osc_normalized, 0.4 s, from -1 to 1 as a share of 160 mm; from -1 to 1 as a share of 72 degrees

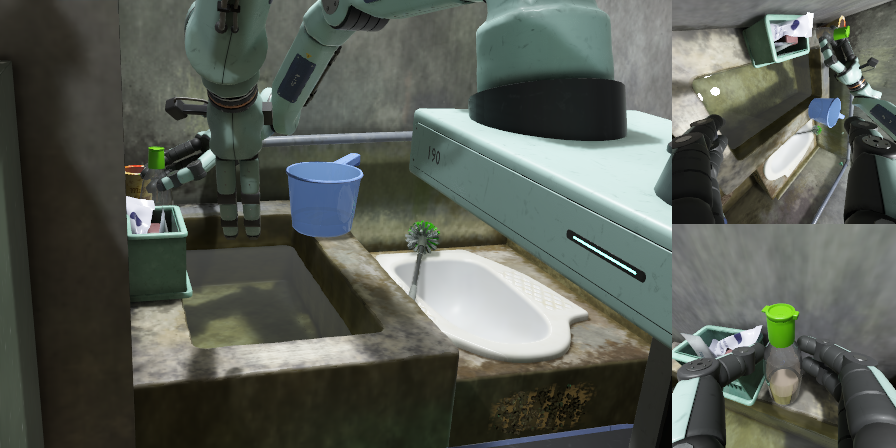R 438 -792 144, 86 31 -40, 27 -95 -14, 43, tips 0 -35 176, 15 26 177, -15 35 178. L 347 -442 253, -20 -67 -71, -15 -70 70, 152, tips 0 92 177, 15 -91 178, -15 -91 178. Camera 532 574 526, -29 -90 -32, -96 29 5

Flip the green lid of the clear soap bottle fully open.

[-0.421, 0.074, 0.198, 0.039, -0.007, -0.048, 0.63, 0.000, 0.000, 0.000, 0.000, 0.000, 0.000, 0.000, 0.000, 0.000, -0.084, -0.197, -0.081, -0.068, 0.013, -0.027, -1.00, 0.000, 0.000, 0.000, 0.000, 0.000, 0.000, 0.000, 0.000, 0.000]
